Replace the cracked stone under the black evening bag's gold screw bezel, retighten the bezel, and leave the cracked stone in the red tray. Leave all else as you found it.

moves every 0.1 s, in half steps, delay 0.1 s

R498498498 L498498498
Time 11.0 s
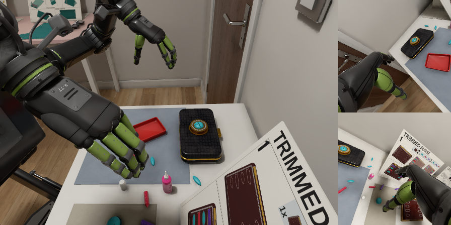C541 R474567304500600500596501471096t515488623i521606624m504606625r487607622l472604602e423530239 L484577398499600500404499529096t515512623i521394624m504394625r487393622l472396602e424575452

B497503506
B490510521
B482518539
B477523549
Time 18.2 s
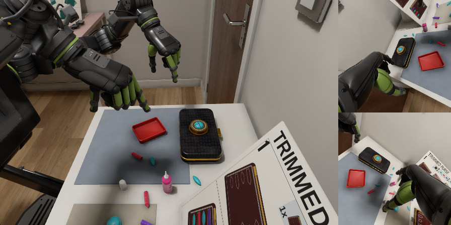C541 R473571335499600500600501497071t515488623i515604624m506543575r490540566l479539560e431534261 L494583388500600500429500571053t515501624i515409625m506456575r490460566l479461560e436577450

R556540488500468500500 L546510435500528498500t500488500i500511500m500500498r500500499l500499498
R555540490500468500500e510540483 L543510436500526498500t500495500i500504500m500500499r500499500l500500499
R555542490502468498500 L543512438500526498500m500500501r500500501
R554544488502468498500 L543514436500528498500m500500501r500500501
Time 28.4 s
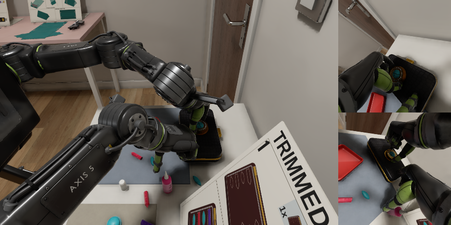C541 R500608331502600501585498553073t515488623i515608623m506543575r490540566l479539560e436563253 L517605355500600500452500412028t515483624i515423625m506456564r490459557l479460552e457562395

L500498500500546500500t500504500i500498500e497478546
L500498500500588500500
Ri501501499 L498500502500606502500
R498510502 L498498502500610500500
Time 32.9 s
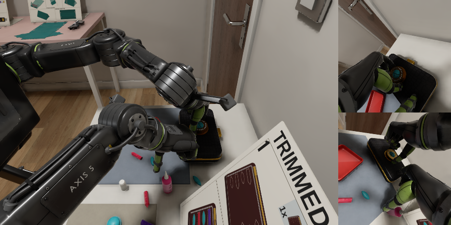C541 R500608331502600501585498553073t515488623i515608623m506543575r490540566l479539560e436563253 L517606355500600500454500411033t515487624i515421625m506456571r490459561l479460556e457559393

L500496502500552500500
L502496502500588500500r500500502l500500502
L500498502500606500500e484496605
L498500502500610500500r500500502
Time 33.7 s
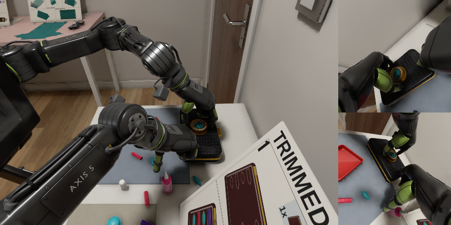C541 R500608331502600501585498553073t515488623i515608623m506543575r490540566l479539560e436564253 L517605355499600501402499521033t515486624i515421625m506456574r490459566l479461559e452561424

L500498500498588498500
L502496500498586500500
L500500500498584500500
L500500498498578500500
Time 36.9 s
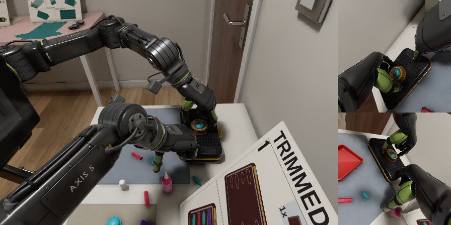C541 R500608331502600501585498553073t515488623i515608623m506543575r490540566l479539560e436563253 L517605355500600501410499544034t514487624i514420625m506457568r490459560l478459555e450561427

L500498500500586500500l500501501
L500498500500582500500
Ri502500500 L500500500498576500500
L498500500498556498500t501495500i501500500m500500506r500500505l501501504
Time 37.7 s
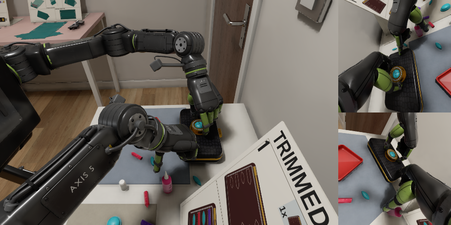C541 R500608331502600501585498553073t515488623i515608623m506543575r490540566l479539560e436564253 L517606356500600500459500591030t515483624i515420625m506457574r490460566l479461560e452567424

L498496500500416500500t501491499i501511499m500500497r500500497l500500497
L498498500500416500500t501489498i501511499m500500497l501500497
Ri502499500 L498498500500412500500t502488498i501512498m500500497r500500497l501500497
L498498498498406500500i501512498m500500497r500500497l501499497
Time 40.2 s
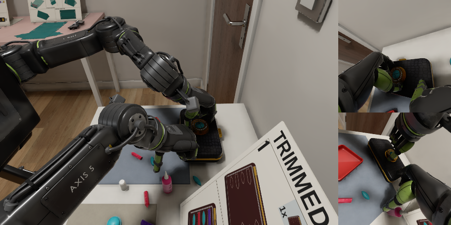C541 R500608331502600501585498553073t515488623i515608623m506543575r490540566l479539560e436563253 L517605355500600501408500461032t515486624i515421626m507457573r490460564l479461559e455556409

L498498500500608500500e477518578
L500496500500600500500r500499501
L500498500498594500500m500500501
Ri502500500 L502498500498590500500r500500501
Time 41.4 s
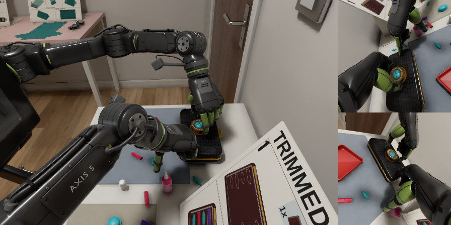C541 R501608331502600501585498553073t515488623i515608623m506543575r490540566l479539560e436563253 L517605355500600500464500593031t515485624i515423625m507457574r490460566l478461560e453567423

L498498502500418500500t501488498i501511498
L498498500500416500500t502488499i501512499m500500497r500500497l501499497e490464515
L498498498500416500500i501512498m500500497r500500497l501500498
L498498498498408500500m500500497l500500498e506478481
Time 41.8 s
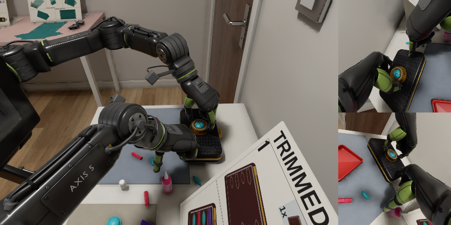C541 R500608331502600501585498553073t515488623i515608623m506543575r490540566l479539560e436563253 L517605355499600501418499557028t514483624i515424625m507457571r491460562l479460556e450562429

L498498498498404500500m500500497r500500497l500500498
L498498498500398500500
L498498496502392500500t503488498m500500497r499500497l500499498
L498498496500388502500e525488400
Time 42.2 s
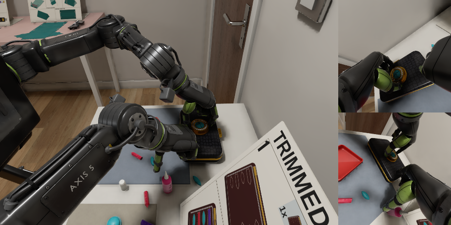C541 R500608331502600501585498553073t515488623i515608623m506543575r490540566l479539560e436563253 L517605355500600500401500487028t514484624i515425625m507457567r491460559l479460554e452558421

L498498496500388502500i501510499m500500497r500499498l500499498
L496498498502398500500
L496498498502414500500e507502404
L496498498500442502500t502494499i501505499
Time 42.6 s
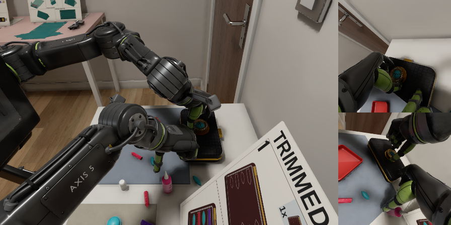C541 R501608331502600501585498553073t515488623i515608623m506543575r490540566l479539560e436563253 L517605355501600500439500421028t514483624i515424625m507457564r491460557l479459552e456557401

L498498498500480502500t500501500i500501500m500500501r500501500l500500501
L498500498500524502500t500503500i500499500
L498500500500572500500t500503500i500498500
L500498500500602500500e491494602
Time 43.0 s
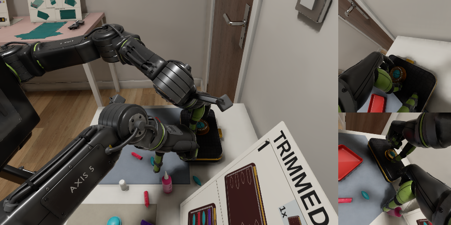C541 R501608331502600501585498553073t515488623i516608623m506543575r490540566l479539560e436563253 L517605355500600500440500420031t513485624i514422625m507457565r491460557l478459552e457557395

L498498502500610500500
Ri501500499 L498498502500610500500m500500502r500500502l500501501e479506598
L498498502500610500500t501500500m500500504l501501502
L500498500500606500500m500500504l501501502
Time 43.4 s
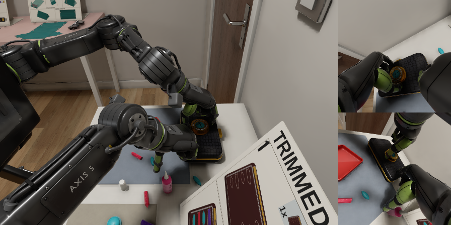C541 R500608331502600501585498553073t515488623i515608623m506543575r490540566l479539560e436563253 L517605355500600501400500490033t513487624i515421625m507457566r491461558l478460553e453557417

L500498500498596500500m500500503r500500502l501501502e482514548
L500498500498590500500l500500502
L502496502498586500500m500500502r500500502l500500502
L502500502498586500500m500500502r500500502l500500502
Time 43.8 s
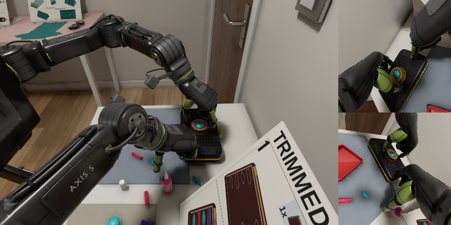C541 R500608331502600501585498553073t515488623i515608623m506543575r490540566l479539560e436564253 L517605355500600501419500559033t514487624i515421625m507457570r491461561l479461556e450560428

L500500500500582500500
L498498498500574500500m500500502r499500502l500500502
L498498498500556500500t501495500i500505500m500500503r499499504l500500503
Le506498483
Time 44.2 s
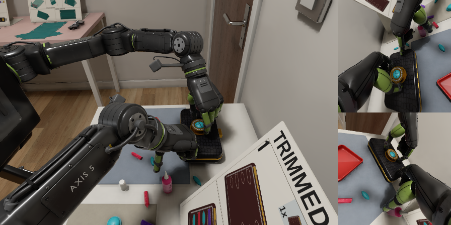C541 R501608331502600501585498553073t515488623i515608623m506543575r490540566l479539560e436563253 L517605355500600500464500593033t514487624i515421625m507457572r490461563l479461558e452567424

L500498500500486498500
L500498502500446500500i501503500
L498498502500422500500t501493500i501507499m500500498r500500498l500500498
L498498500500416500500t501489499i501512498m500500497r500500497l501500497
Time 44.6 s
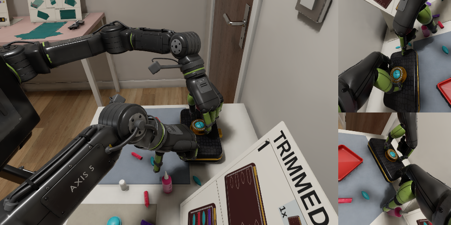C541 R500608331502600501585498553073t515488623i515608623m506543575r490540566l479539560e436563253 L517605355500600500446499584030t515484624i515423626m507457574r490460566l479461560e451565426

L498498500498416500500m500500497
L498498500498414500500t501488498i501513498m500500497r500500497l501499497
L498500500500408502500m500500497r500500497
L498498498500404502500m500500497l500500498
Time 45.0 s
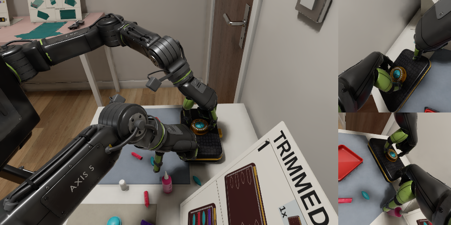C541 R500608331502600501585498553073t515488623i515608623m506543575r490540566l479539560e436563253 L517605355500600500406500535028t515483624i515424625m507457570r490460562l479460556e450559428

L498498498500398500500m500500497r500500497l500500498
L498500498500392500500
L498500498500390500500m500500497r500499497l500499498e521488400
L496500498500392502500
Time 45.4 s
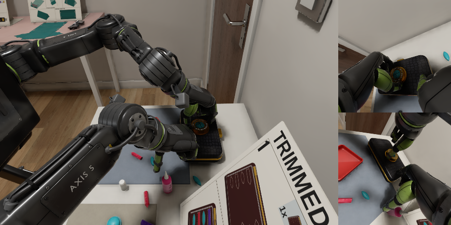C541 R500608331502600501585498553073t515488623i515608623m506543575r490540566l479539560e436563253 L517605355500600500409500458028t514483624i515424625m507457567r490460559l479460554e454555414

L496498498500404502500m500500497r500499498l500499498
L496500498500422502500t501491499i501510499
L496500500500456502500t500496500i500504500m500499500r499500500l501500500
L496500500500488502500t500501500i500499500m500500502r500500501l500501501
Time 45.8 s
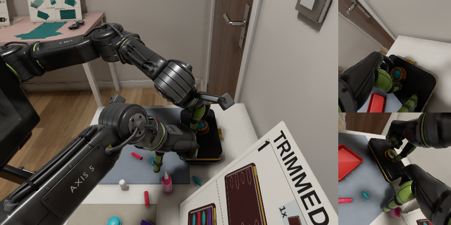C541 R501608331502600501585498553073t515488623i515608623m506543575r490540566l479539560e436563253 L517605355500600500453500412028t514483624i515424625m507457564r490459557l478459552e456556394

Lt500503500i500498500
L498500500l500500501
L498500500500500500500
hold
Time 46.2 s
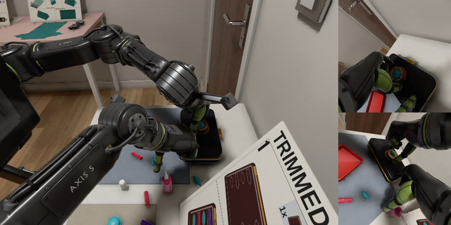C541 R500608331502600501585498553073t515488623i515608623m506543575r490540566l479539560e436563253 L517605355500600500454500411032t514486624i515421626m507457566r490459558l478459553e456556392

hold
L500498500500504500500
L500498500500512500500
L500498500500548500500e499488546
L500498500500588500500
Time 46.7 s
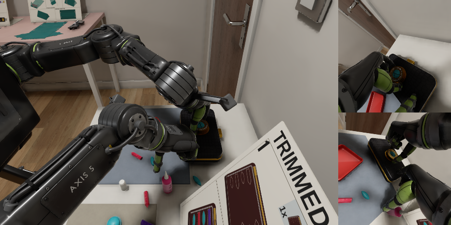C541 R500608331502600501585498553073t515488623i515608623m506543575r490540566l479539560e436563253 L517605355500600500450500413033t514486624i515421626m507457566r490459558l478459553e456556393

L500498502500604500500
L500498502498610500500e480504606
L500498500498610500500m500500502r500500502l500500501
L498496500500610498500i500499500m500500504r500502503l500500502
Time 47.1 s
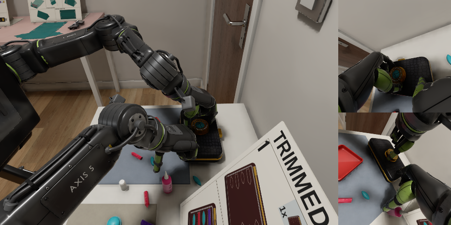C541 R500608331502600501585498553073t515488623i515608623m506543575r490540566l479539560e436563253 L517605355499600500405500469033t514486624i515421626m507457566r490459558l478459553e454555414

L500498500500602498500t501500500m500500506r500502503e479514562
L500498502498590500500m500500505r500502503l500500502
L500496500498584500500m500500504r500500502
L502498500498582500500r500500502l500500502
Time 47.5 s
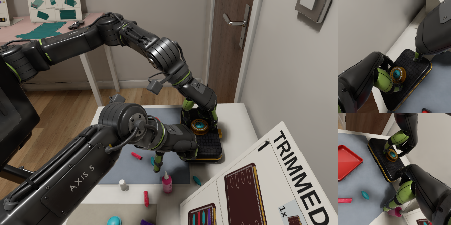C541 R500608331502600501585498553073t515488623i515608623m506543575r490540566l479539560e436563253 L517605355500600501410499543033t515486624i515420626m507457572r490461562l478459555e450558427

L502498500498582500500r500499503l501501503
L500498500500578500500r500499503
L498498498500570498500t500499500i500501500l501501502e518516462
L498500498498548498500t500495500i500505500l500501501
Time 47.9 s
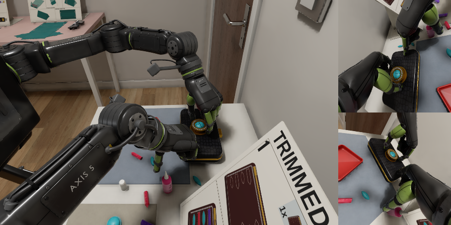C541 R501608331502600501585498553073t515488623i515608623m506543575r490540566l479539560e436563253 L517605355500600500451499587033t515486624i515420626m507457574r490460565l479460558e451565426

L498498500500516500500
L500498500500476500500t500497500i500502500
L500498500500440500500t500494499i501506499m500500499r500499498l500500499
L498498502500420500500t501489499i501510499m500500497r500500497l501500497
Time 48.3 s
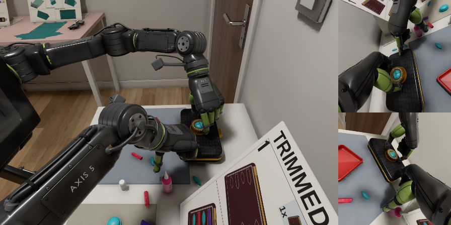C541 R501608331502600501585498553073t515488623i515608623m506543575r490540566l479539560e436564253 L518605355500600500463500593030t514485624i515423626m507457574r490460566l479461559e452566424

L496498500500416500500t502489499i501510498e485460523
L496496498500418500500t503488499i501512498m500500497r500500497l501499497
L498498496500416500500t503488499m500500497r500500497e504474484
L498498496500410500500m500500497r500500497l500500498
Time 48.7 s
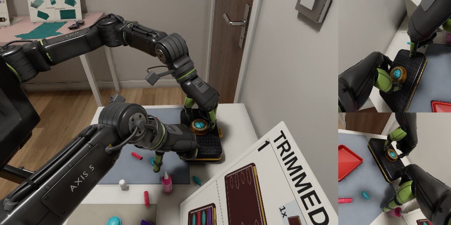C541 R501608331502600501585498553073t515488623i515608623m506543575r490540566l479539560e436563253 L517605355500600500416500555028t513483624i515424625m507457571r490460563l479461556e449559429

L498498496500404500500m500500497r500500497l500500498
L498498496500396500500
L498498496500392500500t504487498m500500497r500499497l500499498e522482412
L498498496502390500500
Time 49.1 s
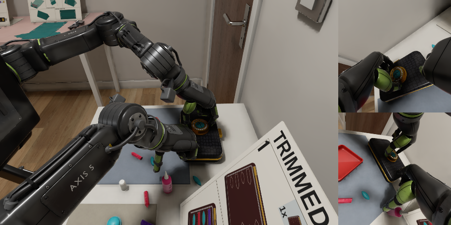C541 R500608331502600501585498553073t515488623i515608623m506543575r490540566l479539560e436563253 L517605355499600499401499486028t513483624i515424625m507457567r491460559l479460554e453555419

L498498496502392500500
L498500496502406500500m500499498r499499499l500499498
Ri502500500 L496498498502428502500t503491499i501509499l500499499e503506418
L496498498502462502500t501497500i500503500m500500501r500499500l500500501
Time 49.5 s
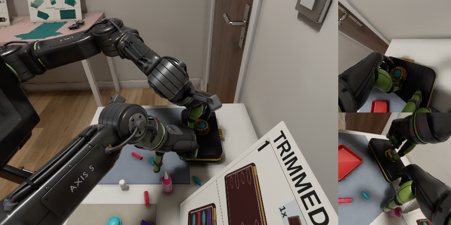C541 R501608331502600501585498553073t515488623i515608623m506543575r490540566l479539560e436563253 L517605355500600499439500420028t513483624i515424625m507456564r490459557l479459552e456555398

L498498498500500500500t500502500i500499500r501501501l500501501
L500498500500548500500t499504500i500498500m500501501
L500498500500590500500
L498498502500608500500t500502500e486492607
